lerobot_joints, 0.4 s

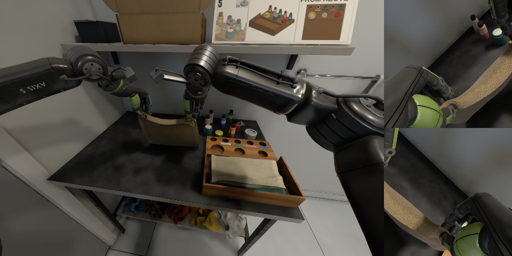R joints 107 8 -79 84 73 -86 66, 508 84 197, 0 6 -100, 98 21 1, 1, tips 16 45 122, 20 61 126, 4 61 125, -12 55 121, -27 57 109. L joints 130 59 -109 102 -82 66 -149, 504 253 197, -1 -7 -100, -97 24 -1, 0, tips 18 -45 122, 22 -60 126, 4 -59 125, -13 -54 122, -28 -55 109. Torso joints 238. Base. Head 8 35. Camera 109 15 444, 81 11 -58, 14 -99 0
{"right_j1.pos": 107.0, "right_j2.pos": 7.7, "right_j3.pos": -79.1, "right_j4.pos": 84.4, "right_j5.pos": 72.6, "right_j6.pos": -86.0, "right_j7.pos": 66.2, "right_grip.pos": 1, "right_thumb_x.pos": 16.1, "right_thumb_y.pos": 45.4, "right_thumb_z.pos": 121.6, "right_index_x.pos": 19.7, "right_index_y.pos": 61.2, "right_index_z.pos": 125.7, "right_middle_x.pos": 4.0, "right_middle_y.pos": 61.2, "right_middle_z.pos": 125.1, "right_ring_x.pos": -12.3, "right_ring_y.pos": 54.7, "right_ring_z.pos": 121.5, "right_little_x.pos": -27.0, "right_little_y.pos": 56.6, "right_little_z.pos": 109.2, "left_j1.pos": 129.9, "left_j2.pos": 59.1, "left_j3.pos": -109.0, "left_j4.pos": 102.3, "left_j5.pos": -82.4, "left_j6.pos": 66.4, "left_j7.pos": -148.8, "left_grip.pos": 0, "left_thumb_x.pos": 17.6, "left_thumb_y.pos": -44.7, "left_thumb_z.pos": 121.8, "left_index_x.pos": 22.5, "left_index_y.pos": -60.0, "left_index_z.pos": 126.0, "left_middle_x.pos": 4.2, "left_middle_y.pos": -59.4, "left_middle_z.pos": 125.1, "left_ring_x.pos": -12.9, "left_ring_y.pos": -53.6, "left_ring_z.pos": 121.5, "left_little_x.pos": -27.9, "left_little_y.pos": -55.3, "left_little_z.pos": 109.1, "t1.pos": 238.4, "forward.pos": 0.0, "left.pos": 0.0, "turn_left.pos": 0.0, "pan.pos": 8.0, "tilt.pos": 35.4}

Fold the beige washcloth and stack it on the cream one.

{"right_j1.pos": 112.2, "right_j2.pos": 11.1, "right_j3.pos": -74.0, "right_j4.pos": 84.8, "right_j5.pos": 78.0, "right_j6.pos": -92.0, "right_j7.pos": 62.8, "right_grip.pos": 0, "right_thumb_x.pos": 19.0, "right_thumb_y.pos": 66.2, "right_thumb_z.pos": 111.2, "right_index_x.pos": 19.8, "right_index_y.pos": 43.9, "right_index_z.pos": 119.4, "right_middle_x.pos": 4.6, "right_middle_y.pos": 52.3, "right_middle_z.pos": 121.1, "right_ring_x.pos": -12.3, "right_ring_y.pos": 54.6, "right_ring_z.pos": 121.5, "right_little_x.pos": -27.1, "right_little_y.pos": 57.4, "right_little_z.pos": 109.2, "left_j1.pos": 136.0, "left_j2.pos": 53.7, "left_j3.pos": -106.2, "left_j4.pos": 99.8, "left_j5.pos": -77.1, "left_j6.pos": 72.9, "left_j7.pos": -145.8, "left_grip.pos": 0, "left_thumb_x.pos": 18.7, "left_thumb_y.pos": -65.9, "left_thumb_z.pos": 110.5, "left_index_x.pos": 20.3, "left_index_y.pos": -41.4, "left_index_z.pos": 118.7, "left_middle_x.pos": 4.7, "left_middle_y.pos": -52.1, "left_middle_z.pos": 121.3, "left_ring_x.pos": -12.9, "left_ring_y.pos": -52.6, "left_ring_z.pos": 121.5, "left_little_x.pos": -27.9, "left_little_y.pos": -55.2, "left_little_z.pos": 109.1, "t1.pos": 239.0, "forward.pos": 0.0, "left.pos": 0.0, "turn_left.pos": 0.0, "pan.pos": 8.0, "tilt.pos": 35.6}
